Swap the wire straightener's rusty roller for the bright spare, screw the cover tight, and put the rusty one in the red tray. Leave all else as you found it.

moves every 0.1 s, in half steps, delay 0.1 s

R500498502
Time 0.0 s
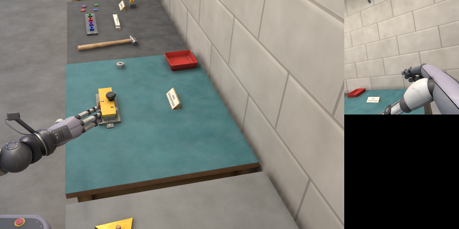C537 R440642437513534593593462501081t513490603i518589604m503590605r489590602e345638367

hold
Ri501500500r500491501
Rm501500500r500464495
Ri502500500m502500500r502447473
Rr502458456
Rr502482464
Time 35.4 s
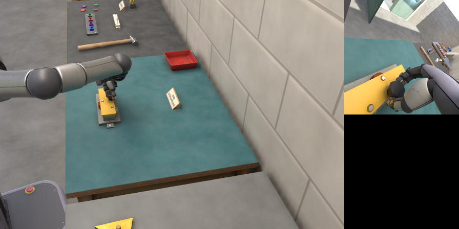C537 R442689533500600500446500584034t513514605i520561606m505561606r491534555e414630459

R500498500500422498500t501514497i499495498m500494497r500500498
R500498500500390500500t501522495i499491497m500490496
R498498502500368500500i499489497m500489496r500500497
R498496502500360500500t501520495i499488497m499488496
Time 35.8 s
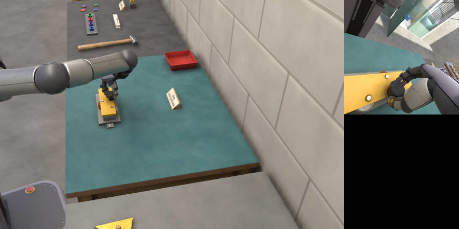C537 R443689533500600500413500549031t513517604i520561605m505561605r491534553e419630471

R498496502500356500500r500500498
R498496502500356500500r500500498
R498496502498356500500t500520495r500500498
R498496502498358500500e486458570
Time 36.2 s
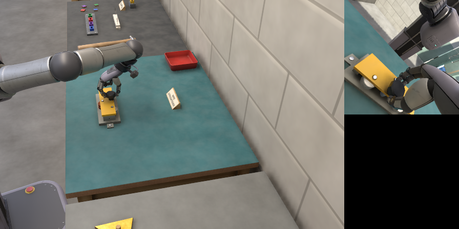C537 R442689533500600501406500467031t514517604i520561605m504560605r491534551e422630487

R500496502498358500500r500501498e470432561
R500494502500356500500e461420545
R500494502500356500500
R500496500500356500500r500501498
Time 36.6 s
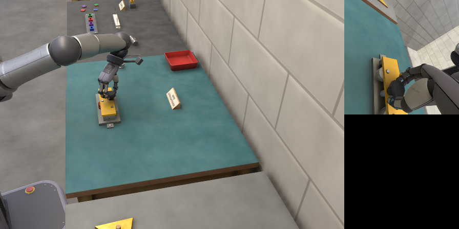C537 R442689533500600500462500407031t513518604i520561605m504561605r491535549e417619495

R500496502500356498500
R500496502500356498500
R498496502500356500500
R498496502500356500500
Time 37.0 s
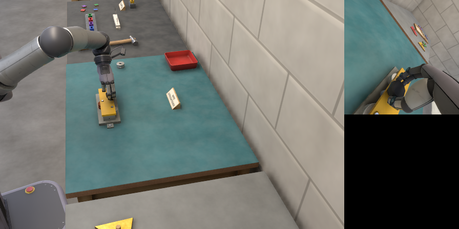C537 R443689533500600500545500411031t512517604i520561605m504561605r491536547e414614487

R498496502500356500500
R498496502500356500500
R498496502500356500500
R498496504500358500500e474562363
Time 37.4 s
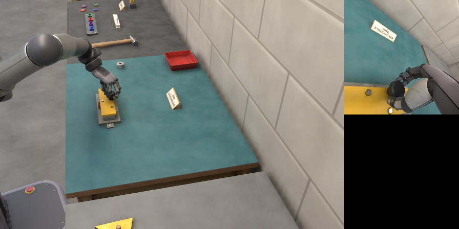C537 R443689533499600500597501476031t512517604i520560605m504560605r491536547e410616466

R498496504500362498500
R498496502502368498500
R498496502502402498500
R498496504502444498500
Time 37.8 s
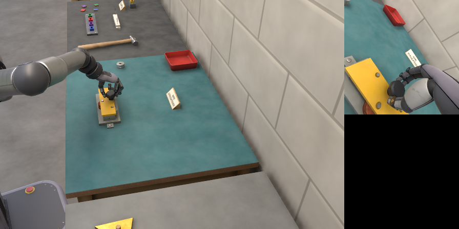C537 R443689533499600500585501553031t512517604i520560605m504560605r491536547e405627448

hold
hold
hold
R498496502
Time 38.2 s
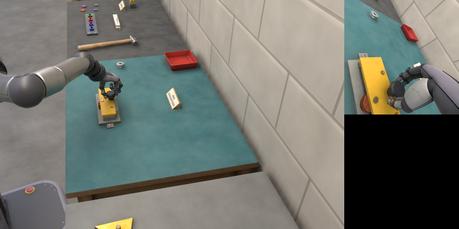C537 R443689533500600501575500566031t512517604i520560605m504560605r491536547e405629447

hold
Rt500513497i499493499m501493498
R498498502500502498500t500502500i500499500m500499500
R498500502500510498500t500499500i500501500m500501500
R498500502498524500500t500498500i500503500m499503500
R498500502498550502500t500497500i500504500m500504500
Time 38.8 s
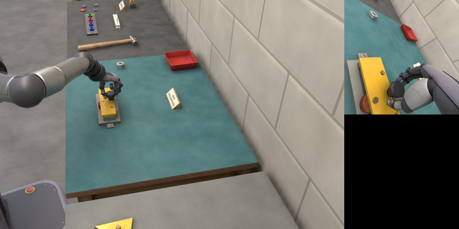C537 R443689533500600501577499563035t512514605i520561605m504562606r491536547e405628447

R498500502498584502500t501494500i500506500m500506500r500500501e523458557
R498500502500614500500t501496500r500499504
R500498502500632498500m501504500r500498506
R500498502500638496500r500498505
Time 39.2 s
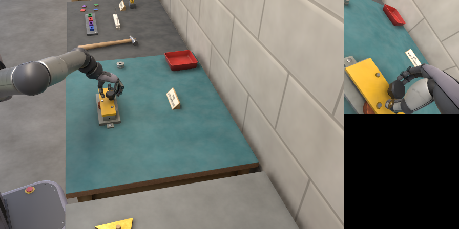C537 R442689533499600500598501518045t513510605i520567605m504568606r491535549e409619460

R500498502500640498500i500501500r500499504
R498498502500640498500r500500503
R498498502500640498500
R498498502498640498500
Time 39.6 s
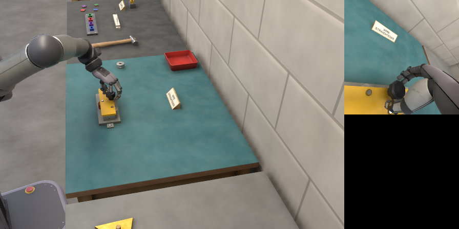C537 R443689533499600501579501439047t513510605i520568605m505569606r491533555e413614481

R498498502498638500500
R496498502498638500500
R496498502500638500500
R496498502500638500500e509520538
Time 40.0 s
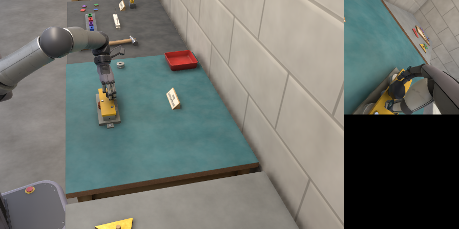C537 R443689533500600500508500400047t513510605i520568605m505569606r491534555e416617493

R498498500500638500500
R498498502500638500500
R498498502500638500500
R498498500500622500500
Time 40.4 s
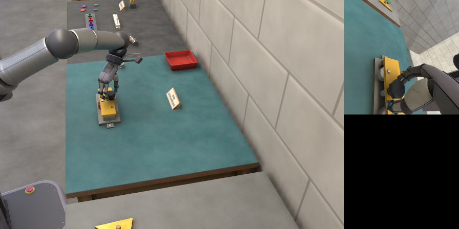C537 R442689533500600500432500427047t513510605i520568605m505569606r491534555e418621495

R498498500498580500500
hold
hold
hold
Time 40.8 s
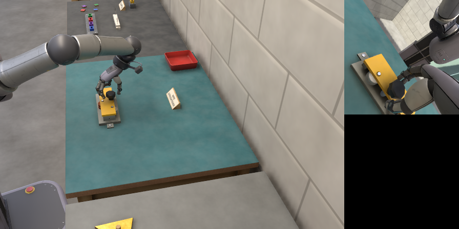C537 R443689533500600500407500464047t513510605i520568605m505569606r491534555e419622492

hold
Rt500503500i500497500m500497500
R498498500502496500500t500505500i500495500m500495500
R498498502500492500500t500505500i500495500m500495500
R498498502500488500500t500505500i500495500m500494500
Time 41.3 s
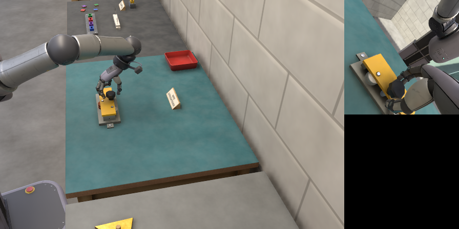C537 R443689533500600500407500463040t513513605i520565605m505565606r491534555e419622492

R498498502500474500500t500504500i500495500m500494500
R498498500500456500500t500504500i499500500m500497500
R498500500500424500500t499500500i500499500
R500500502500394500500t500508498i499496499m500495498r500500499
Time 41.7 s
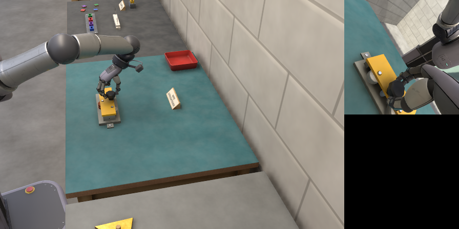C537 R442689533500600500416500446034t513516605i520563605m505562606r491534555e418622494

R498498502500374500500t501516496i499491498m500491497r500500498
R500498502500366498500t501515497r500500497
R500498502500362498500t500515497i499491499m500491497
R500498502500362500500t500516496i499491498m500490497r500500498
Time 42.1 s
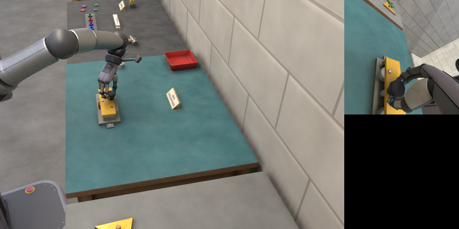C537 R442689533500600500473500404032t513518604i520562605m505561605r491534553e416617495

R500498502500362500500t501519495i499490498m500489496r500500498
R500498502500364500500i499489498r500500498
R500498502500364500500r500500498
R500498502500364500500r500501498
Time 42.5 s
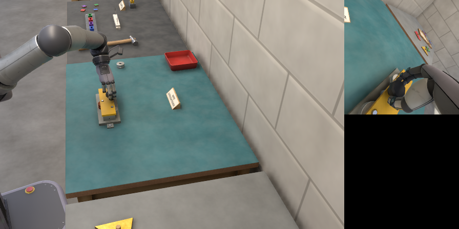C537 R442689533500600500552500415031t512518604i520561605m505561605r491534550e413613485

R500498502500362500500
R500496504500362500500e481526375
R498496502500364500500t502520495i499491498m500490497r500501498
R498494502500364498500
